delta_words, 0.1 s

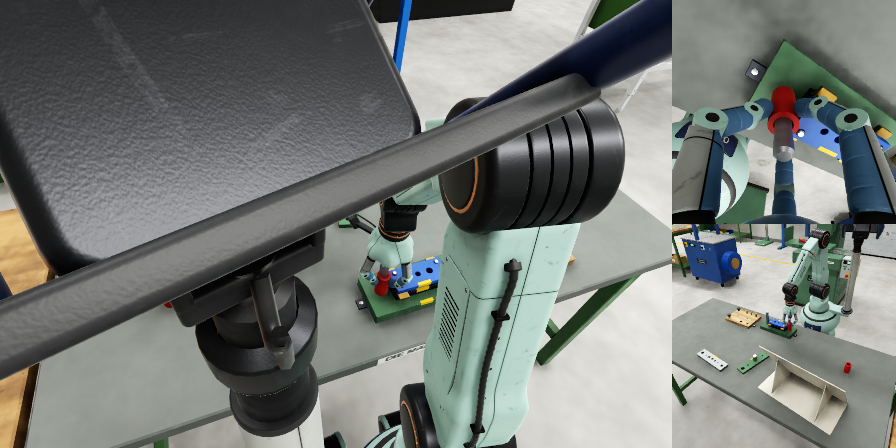R 126 671 481, 0 100 1, 93 0 38, 25, tips 0 -21 146, 17 10 147, -18 11 146. Base. Camera 759, 2 73 69, 100 -3 0

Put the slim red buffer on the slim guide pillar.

R down 8 tipaway 0 close 15t500506498i493495497m507496497 B500500500
